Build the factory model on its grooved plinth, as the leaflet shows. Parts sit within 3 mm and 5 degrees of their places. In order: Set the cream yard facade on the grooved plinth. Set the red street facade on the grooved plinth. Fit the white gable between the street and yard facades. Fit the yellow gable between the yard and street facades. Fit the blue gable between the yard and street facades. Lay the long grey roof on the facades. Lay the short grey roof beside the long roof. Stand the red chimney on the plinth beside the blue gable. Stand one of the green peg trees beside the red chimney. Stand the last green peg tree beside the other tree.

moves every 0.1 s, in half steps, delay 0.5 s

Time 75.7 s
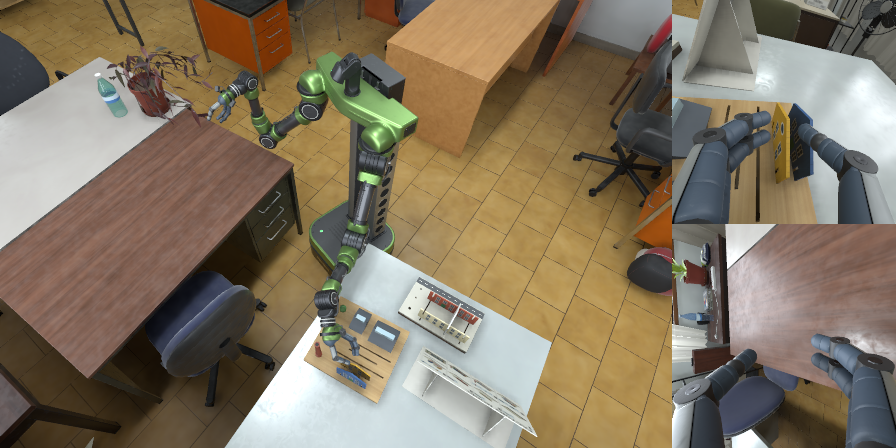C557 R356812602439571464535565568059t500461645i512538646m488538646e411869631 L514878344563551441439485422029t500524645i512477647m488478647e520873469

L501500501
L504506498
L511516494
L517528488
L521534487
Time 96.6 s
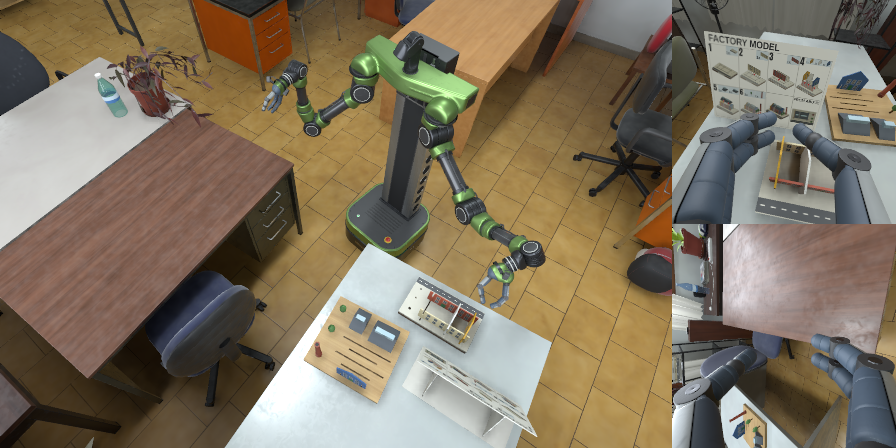C557 R417812619444571457527565571059t500461645i512538646m488538646e468869654 L641838383462554425411501546018t500518645i512483646m488483646e645842489

B535501483
B542501480
B548501478
B553501475
B556501473
B559500472
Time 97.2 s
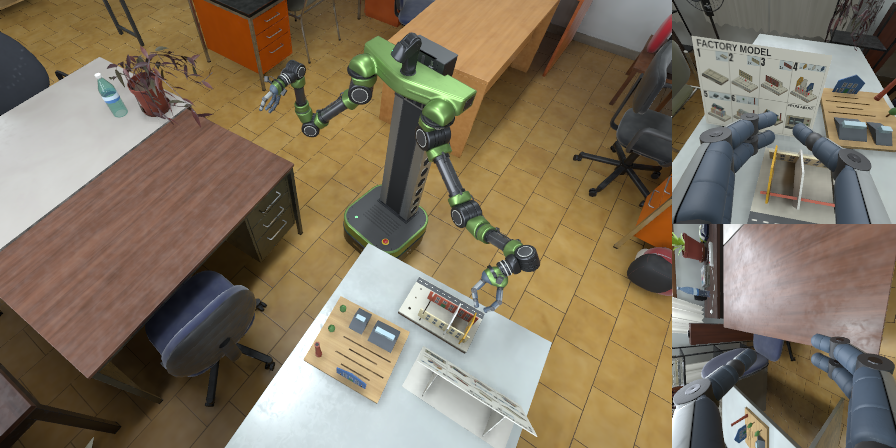C557 R413812618443570458528565571059t500461645i512538646m488538646e464869652 L631838378460554426412501548018t500518645i512483646m488483646e637842483

B561500471
B561501471
B559501471
B556501473
B553501475
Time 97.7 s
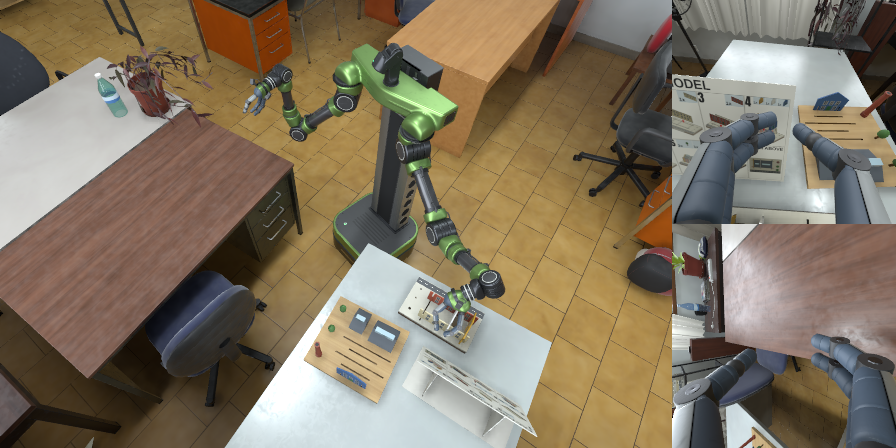C557 R391812614439571464535565568059t500461645i512538646m488538646e444869642 L585839353453554430417501556018t500518645i512483646m488483646e598842455

B548501477
B542500479
B534500483
B527501487
B519501491
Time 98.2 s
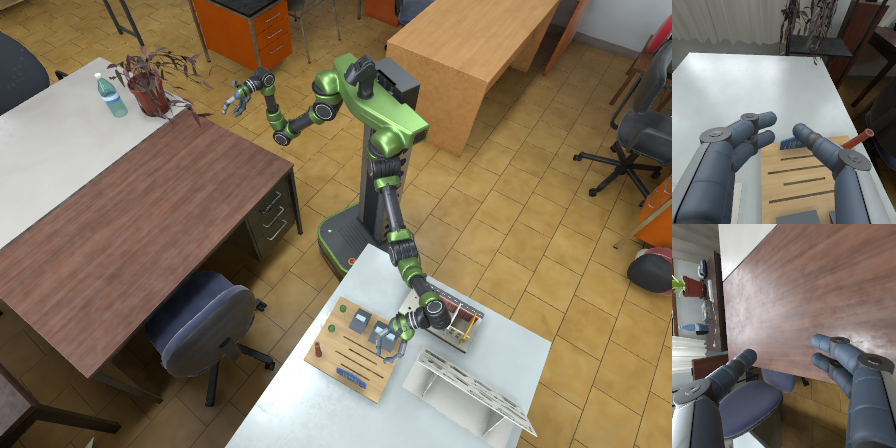C557 R368812613435571471542565563059t500461645i512538646m488538646e424869635 L532839332446554436424501565018t500518645i512483646m488483646e557842433

B510500495
hold
hold
hold
hold
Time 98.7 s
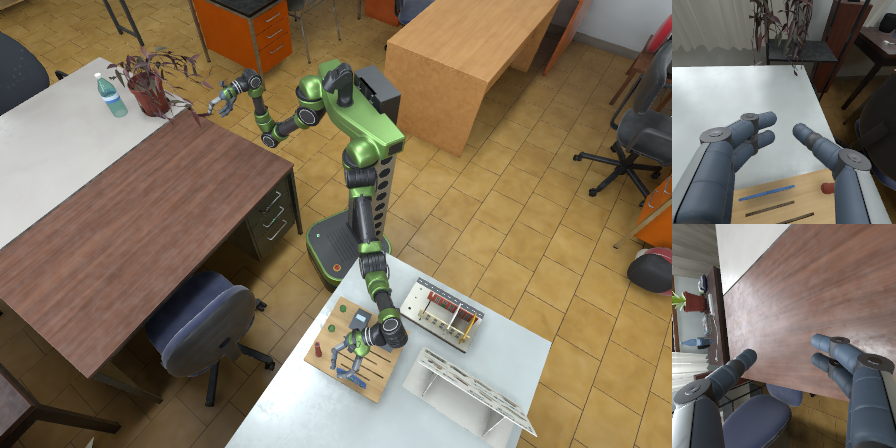C557 R354812614434571475547565560059t500461645i512538646m488538646e413869633 L499838323442554439428501570018t500518645i512483646m488483646e534842422

hold
hold
hold
hold
hold
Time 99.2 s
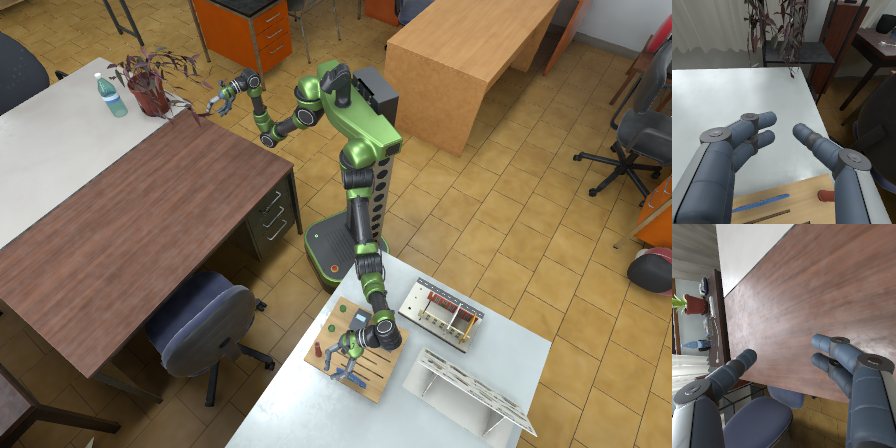C557 R354812614433570476547565560059t500461645i512538646m488538646e412869632 L498838323441554440429501570018t500518645i512483646m488483646e533842422

hold
L500498503
hold
hold
L502504504500490500500t500505500i500494500m500494500
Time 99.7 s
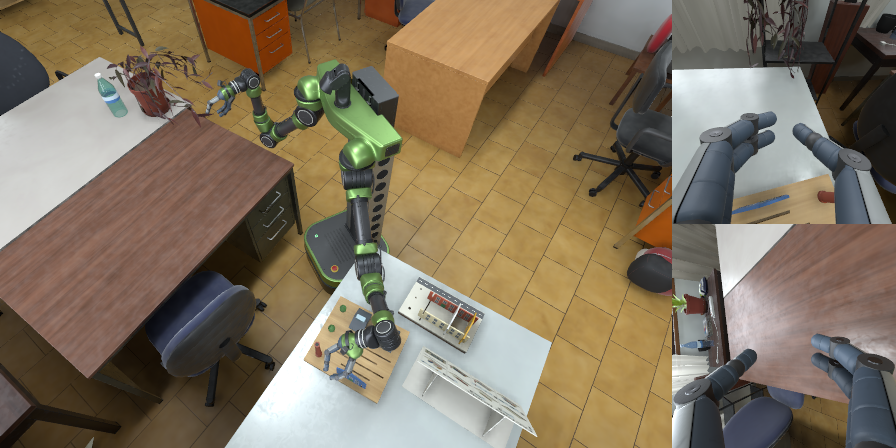C557 R353812614433571476547565560059t500461645i512538646m488538646e412869632 L497838322441554440429501570018t500518645i512483646m488483646e533842422

L504512507500480497500
L505520510500466497500
L505524510498458496500t500502500
L505528513500454494500
L505530513500452494500
L505530513500452494500
L506530511500450494500
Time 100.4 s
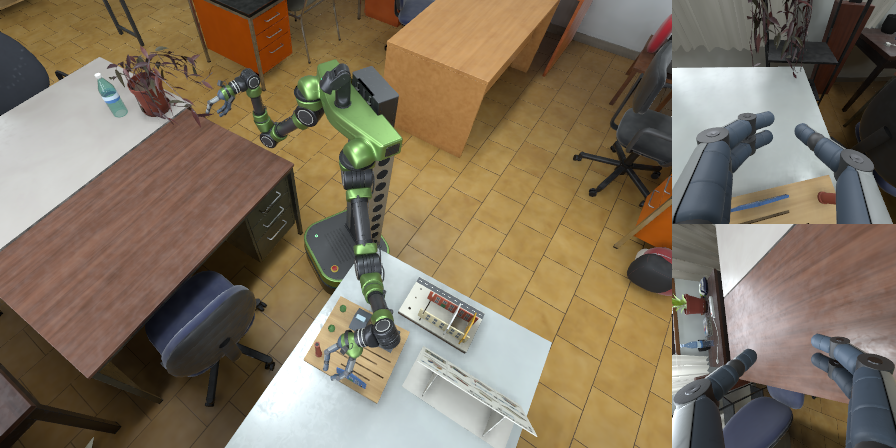C557 R354812614433571476547565560059t500461645i512538646m488538646e412869632 L497840322446554436424501565027t500522645i512479646m488479646e531848425

L506530511500450494500
L505530510498450496500
L505530510498452496500
L506532508500452494500
L506532508500452494500
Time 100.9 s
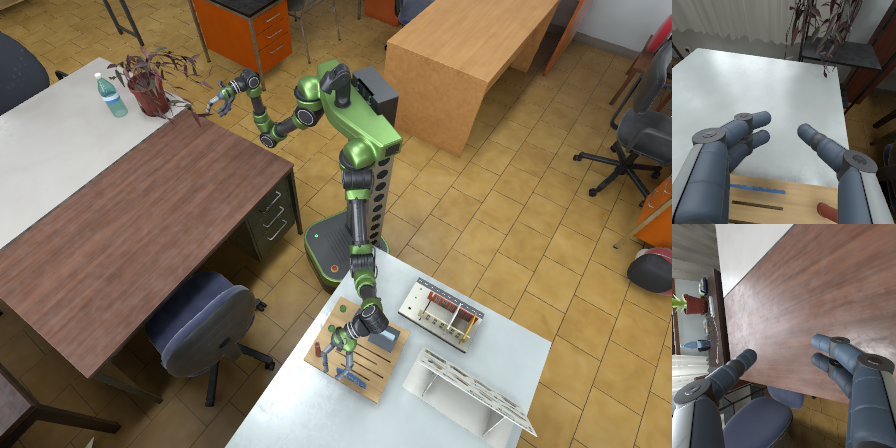C557 R353812614433571476547565560059t500461645i512538646m488538646e412869632 L498846324469556423408504540029t500524645i512478646m488477646e527860432

L506532508500450494500
L506530508500450494500
L505530510500450494500
L504530507500452494500
L504532507500452494500
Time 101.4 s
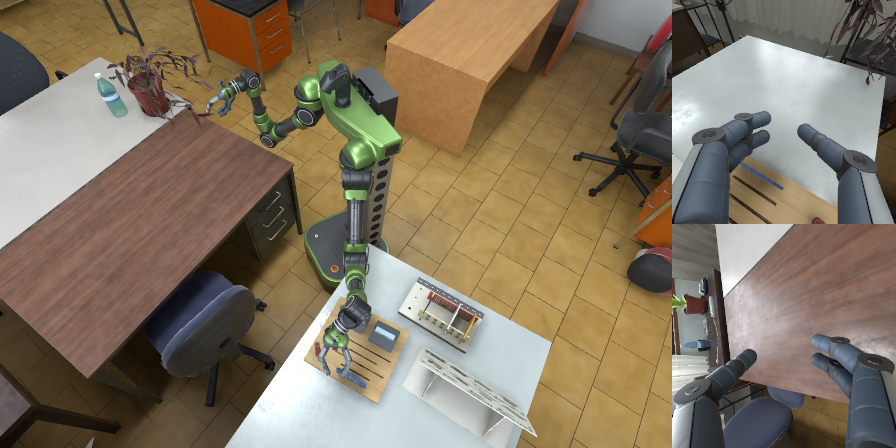C557 R353812614433571476547565560059t500461645i512538646m488538646e412869632 L500853325503557418400508502029t500524645i512478646m488477646e518870442

L506532505500452494500
L506532505498450493500
L506530505498450493500
L504532507500450494500
L506532505500452494500
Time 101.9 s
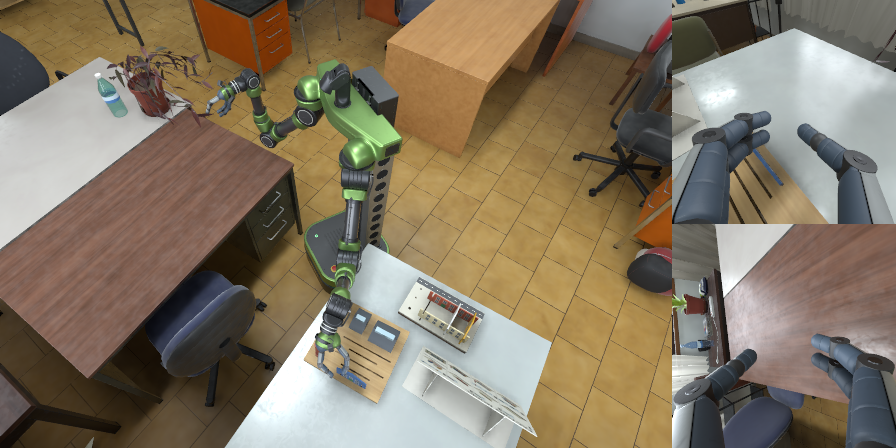C557 R353812614433571476547565560059t500461645i512538646m488538646e412869632 L502859327531556424405512470029t500524645i512478646m488477646e513873446

L506530505500452494500
L506530505500452494500
L507530504500450494500
L507530504500450494500
L507530504500452494500
